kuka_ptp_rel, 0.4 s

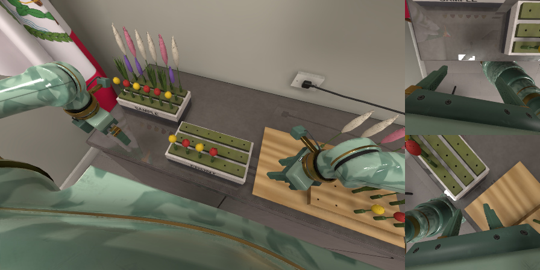R joints 81 55 -106 137 73 -70 49, 329 -144 176, 18 30 -94, 87 -50 1, 49. L joints -35 76 24 139 100 -101 59, 276 373 203, 7 -2 -100, -24 -97 0, 110. Torso joints 385. Base. Camera 114 21 640, 48 16 -86, 31 -95 0

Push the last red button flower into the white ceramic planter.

R: PTP_REL {A1 0.07, A2 18.99, A3 1.00, A4 2.47, A5 0.83, A6 3.29, A7 -2.16}
